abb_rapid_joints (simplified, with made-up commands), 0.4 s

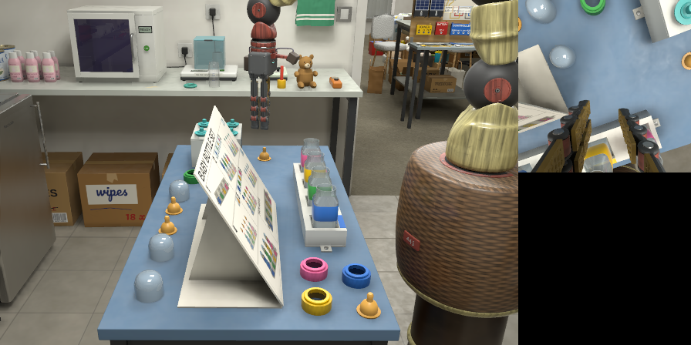R joints 37 9 26 94 1 51 1, 472 -325 199, 0 1 -100, -62 -79 -1, 36. Torso joints 249. Base. Camera 924 867 578, -32 -86 -39, -94 35 1
MoveAbsJ [36.7,9.2,26.2,94.0,0.8,50.6,1.0], v10, fine, tool0;
g_MoveTo 36.2;
Set_torso [249.0];
Set_base [0.0,0.0,0.0];

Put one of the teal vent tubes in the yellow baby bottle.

MoveAbsJ [43.6,19.7,23.3,82.3,0.2,54.2,0.0], v300, fine, tool0;
Set_base [0.1,0.0,0.0];
